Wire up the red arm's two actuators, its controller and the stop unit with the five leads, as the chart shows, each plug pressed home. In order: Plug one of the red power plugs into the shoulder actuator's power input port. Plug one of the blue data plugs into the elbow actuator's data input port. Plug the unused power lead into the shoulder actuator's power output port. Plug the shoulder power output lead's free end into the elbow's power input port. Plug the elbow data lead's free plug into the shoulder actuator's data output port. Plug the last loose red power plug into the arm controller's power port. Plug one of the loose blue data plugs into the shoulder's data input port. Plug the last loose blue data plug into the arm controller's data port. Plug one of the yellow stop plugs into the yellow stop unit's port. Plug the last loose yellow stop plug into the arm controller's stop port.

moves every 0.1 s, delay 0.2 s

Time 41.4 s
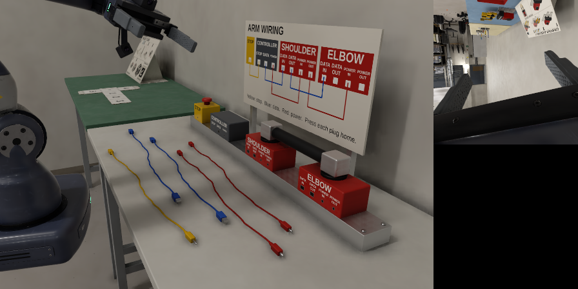C521 R480515414563533430564528571110e380471404

hold
B498504505
B493516518
R499500501 B487530533
B482541545
B478547552
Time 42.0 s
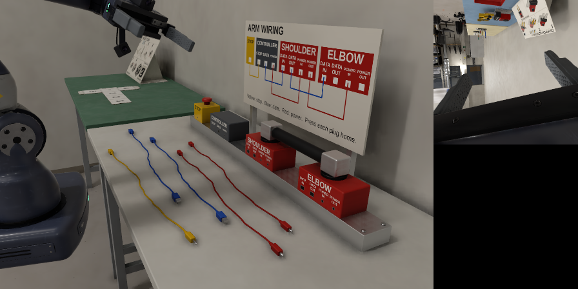C521 R476516424567533433560528575110e376471410

B478546553
B481540546
B486530535
B493516519
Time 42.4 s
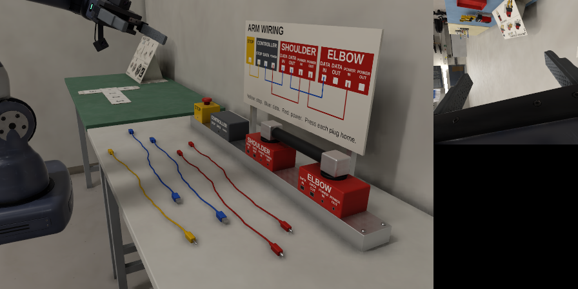C521 R457515459577533445547528583110e364471426

hold
hold
hold
hold
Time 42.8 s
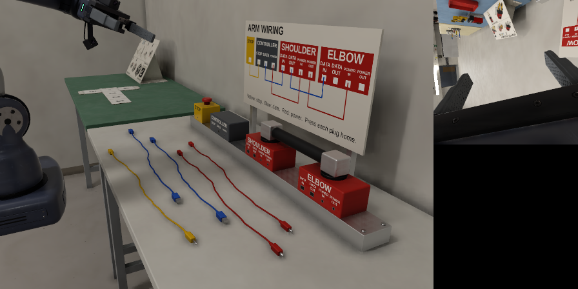C521 R456516461578533447546528584110e361471428

hold
hold
R503501501503502499491
R506503502507504498482
R512506504512508496500
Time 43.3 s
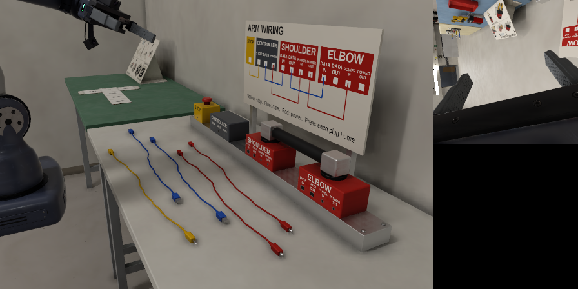C521 R456516462578533447546527584110e361471429

R517509506518512494483
R523514507524517492500
R528517507528521489491
R532520507530523488500
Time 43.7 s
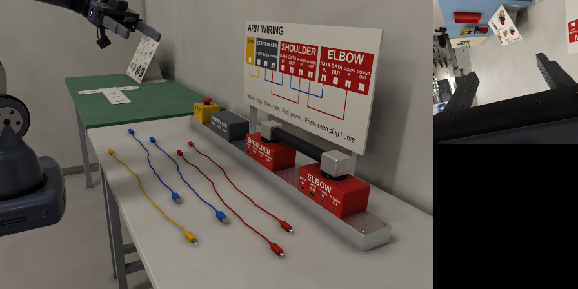C521 R462519464572540444560505580083e367469439

R534522505530525487490
R535524503529526486500
R535526501528527485491
R534527499527528485500
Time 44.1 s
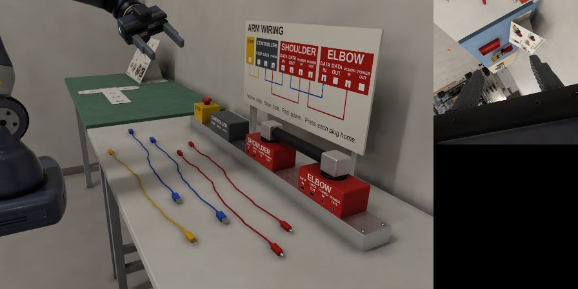C521 R478530467558555440582457539065e382468452

R534529497526529485490
R535531494525530485500
R535531492523530485490
R534532490522531485500
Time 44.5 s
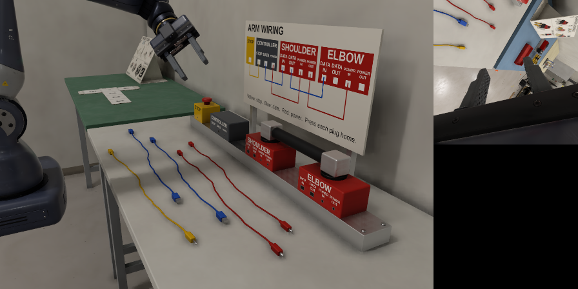C521 R491541466546566441576436489047e399472461

R534534488522532485491
R533536485521533484500
R531535483519533485500
R531536481519534485500
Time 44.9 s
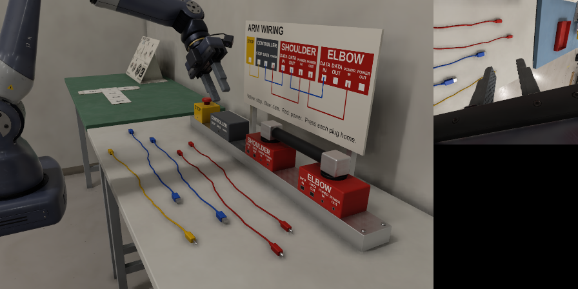C521 R507556461534576445542435437029e416479463

R530537479518534485500
R528539477517535485500
R527539476516535486500
R525539474516536486500
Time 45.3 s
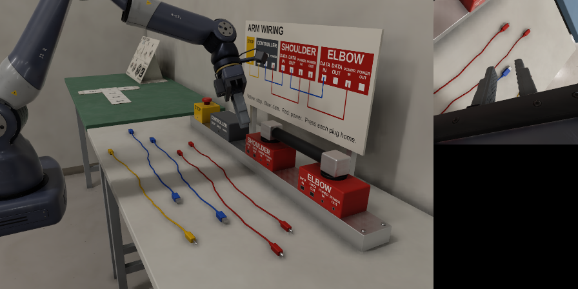C521 R520572453524584452488453412029e433490461

R523539473515536486500
R520538472513534488500
R517534474512531489500
R513527478510525491500
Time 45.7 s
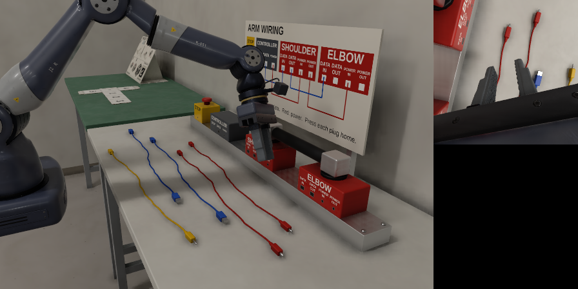C521 R531590441518590460435480427029e446502454

R509521483507520493500
R505514489505513495500
R502509493503508497500
R500503496
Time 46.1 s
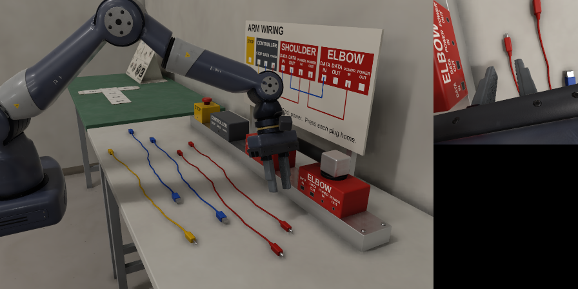C521 R537602433515593466412497453029e452510449

hold
hold
hold
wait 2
R498498500
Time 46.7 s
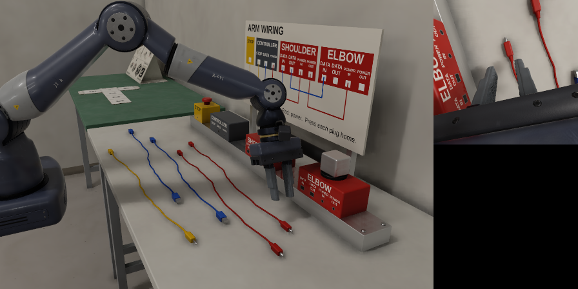C521 R537603431515593467410500457029e452510449

hold
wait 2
R499503497
R499508495
R500513492
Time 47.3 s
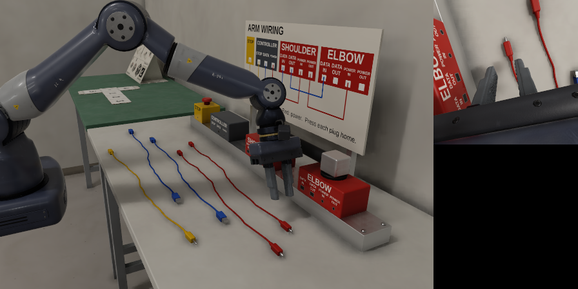C521 R537603431515593467410500457029e452510448

R500516490
R500518490
R501518491
R501516493500500499500
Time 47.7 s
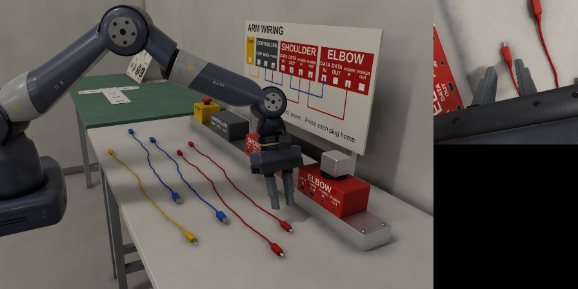C521 R537610428515593467410500457029e454514447

R501513495
R500508496
R500505497
hold
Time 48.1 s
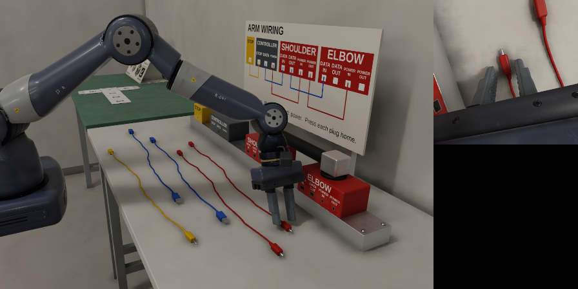C521 R538616425516593467410500457029e456518445

hold
R499499500500500500471
R499499500
hold
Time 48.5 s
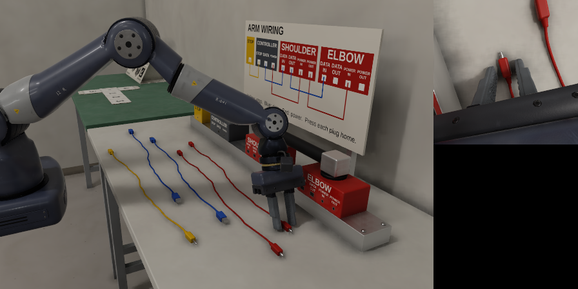C521 R538617424516593467410500457029e457518445

hold
hold
hold
hold
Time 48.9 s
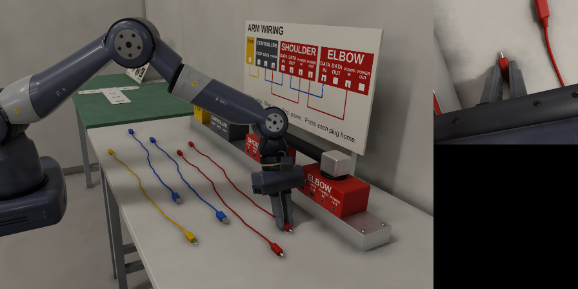C521 R538617424515593467410500457012e457518445

hold
R499492502
R497482504500498500500
R494468509500491500500
R491459515500483500500
R486460527500474500500
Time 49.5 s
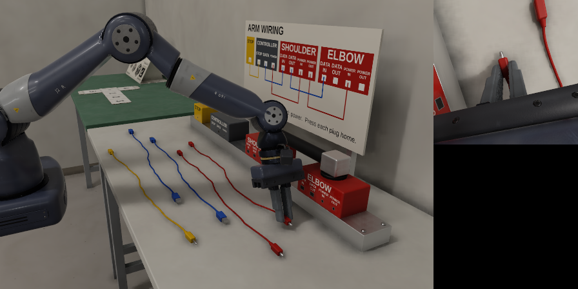C521 R537610427517593468412500452012e454512446

R481470539500468501500
R478480546500465500500
R478489546501464500500
R478495544501464501500
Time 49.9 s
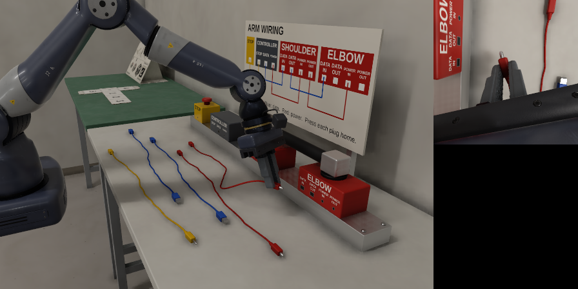C521 R530597442530593479443500418012e441496451

R478498545500464501500
R478500546500464500500
R479501547501465500500
R480503550501466500500
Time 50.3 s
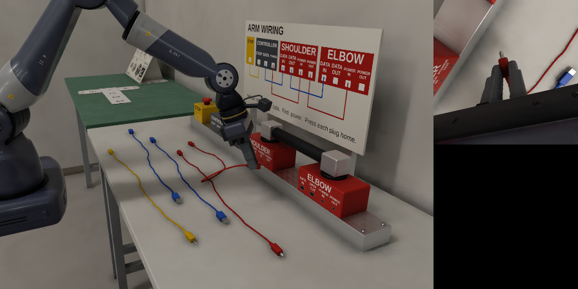C521 R521595462536593497493500400012e433489455

R483507550500469501500
R493513541500477500500
R504518528501485500500
R508516515
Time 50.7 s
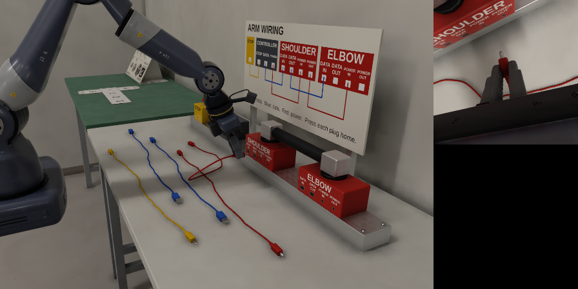C521 R515599483534593513537499407012e432489460

R507510506500498500500
R503504502
hold
hold
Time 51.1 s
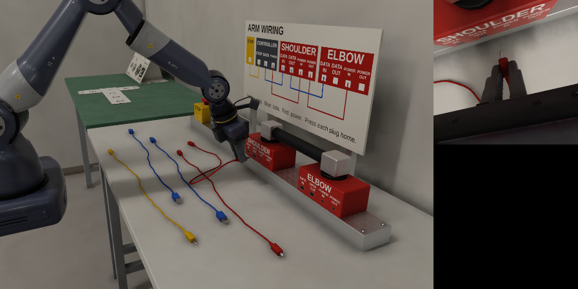C521 R518604487533593515543500410012e436493462

R500499499
R501499499
R506500496
R511501493500500501500
R514502494
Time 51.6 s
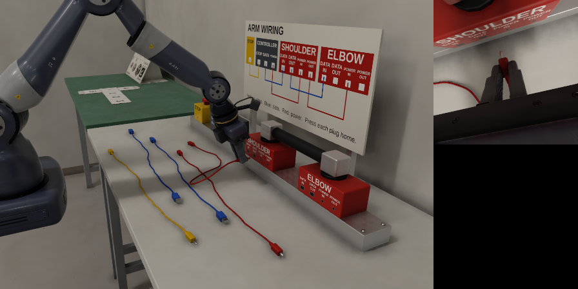C521 R519604486533593515543500410012e437494462

R513501497
R508500500
R505499501
R504499502
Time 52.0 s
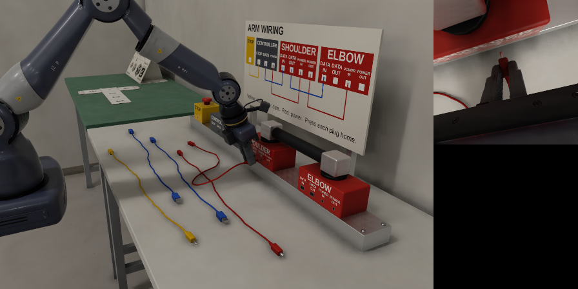C521 R524605485532594515543500410012e441497462

R504499502
R504499502
R505499501
R506499502
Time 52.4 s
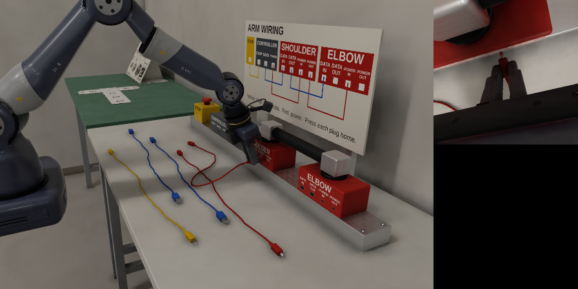C521 R526605486532594515543500410012e442499462

R507499503
R509499503
R510499503
R507499502
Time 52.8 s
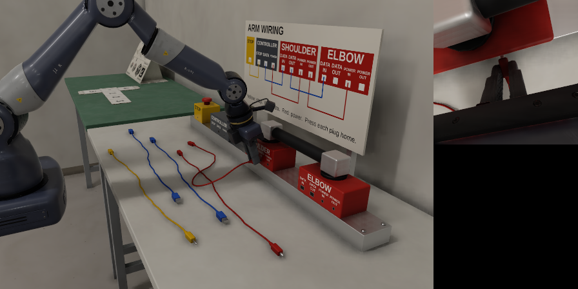C521 R528605487531594515543500410012e443500463

hold
hold
R503499500
R499499499
R499499498
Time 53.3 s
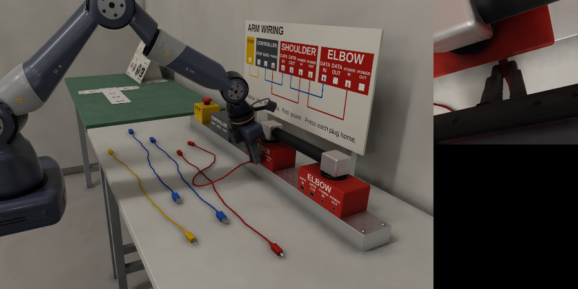C521 R528605487531594515543500410012e443500463

hold
hold
R499499499500500500517
hold
hold
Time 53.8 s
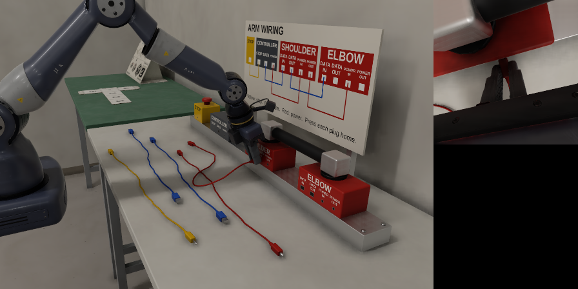C521 R528605487532594516543500410012e442499462

hold
R497496498
R493489496
R488482491500504499500
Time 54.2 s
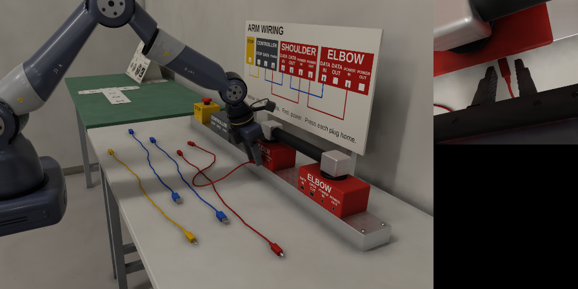C521 R527605487532594515543500410029e442499462

R481477483500512500500
R478479475500520500500
R480488470500526500500
R483497468500529501500
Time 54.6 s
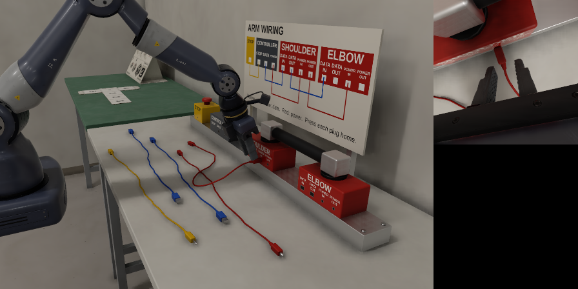C521 R521597481534593512531500405029e433490460

R485501468500530501500
R486502469500530500500
R486503469499531500500
R486505469500532500500
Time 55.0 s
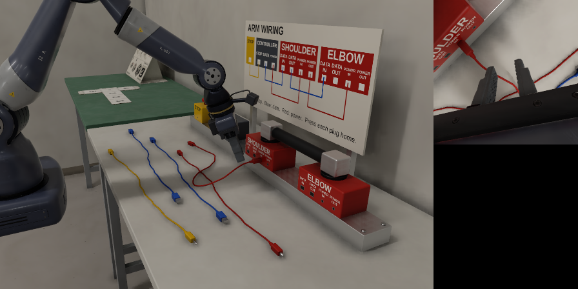C521 R514596468535594497489501401029e429486457

R485507468500534500500
R484509465500536501500
R485513464500535501500
R486517466500532500500
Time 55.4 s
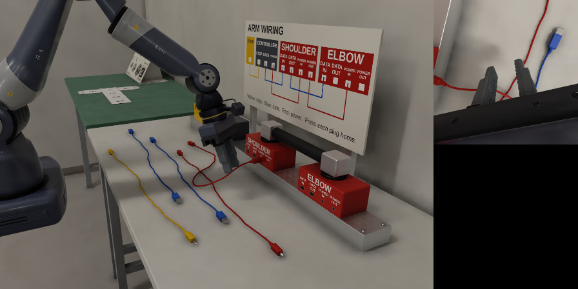C521 R507599452527594479437500422029e429486455

R487520471500527500500
R490517479500519500500
R493513486500511500500
R496507492500505500500
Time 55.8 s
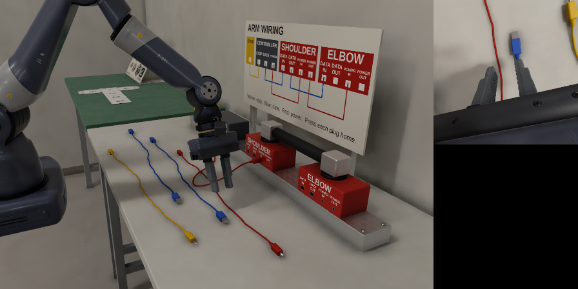C521 R502606440517594471413500451029e434490452

hold
R499500499
hold
hold
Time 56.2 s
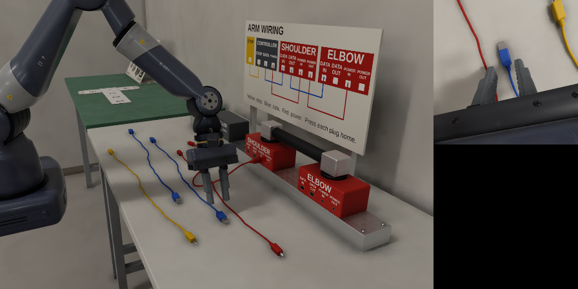C521 R501609438514594469409500458029e435491451

R500505498
R501511496499500500500
R502515494
R502516494
R502512495
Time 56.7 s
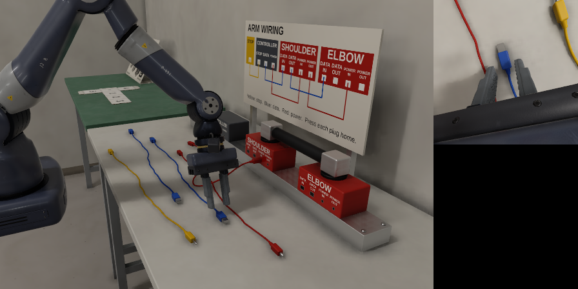C521 R501613436514594469409499458029e438493451

R501507497
R500503498500499499500
hold
hold
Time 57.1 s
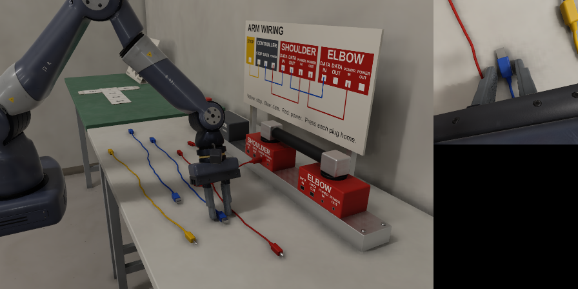C521 R502617435515594469410500457029e441496450

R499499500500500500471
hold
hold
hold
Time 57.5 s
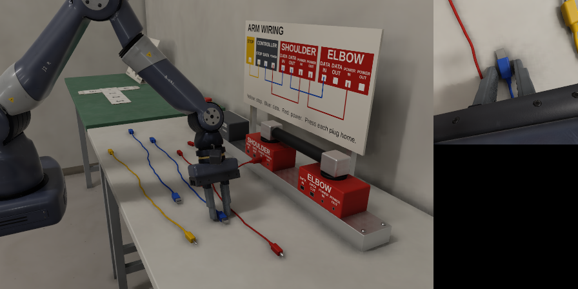C521 R502617435515594469410500457017e441496450

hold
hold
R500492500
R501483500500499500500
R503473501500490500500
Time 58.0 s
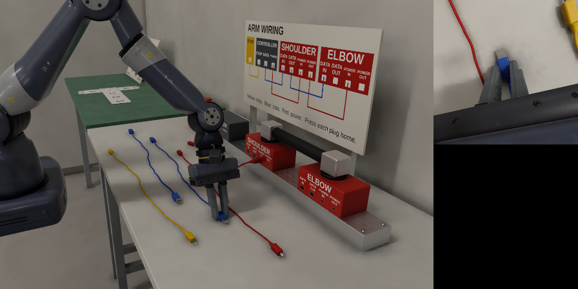C521 R502616435515594469410500457015e440495450

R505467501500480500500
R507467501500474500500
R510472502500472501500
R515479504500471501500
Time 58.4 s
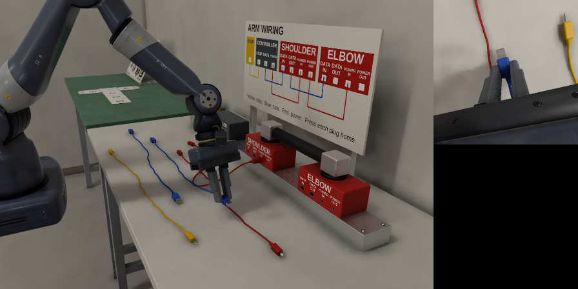C521 R504603435523594474424500435016e432488449

R519485504500472500500
R521491504500473500500
R521494505500473500500
R521497505500473500500
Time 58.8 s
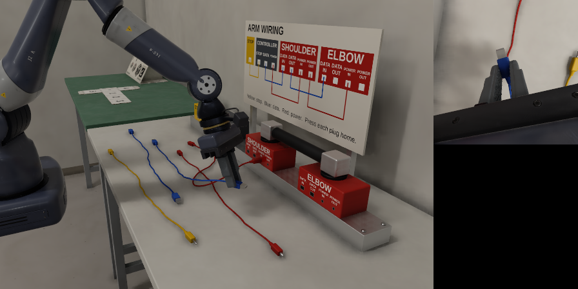C521 R512596437531594485457500410015e430486446

R521499504501473500500
R522501505501473500500
R524501506500472500500
R526504507500471499500
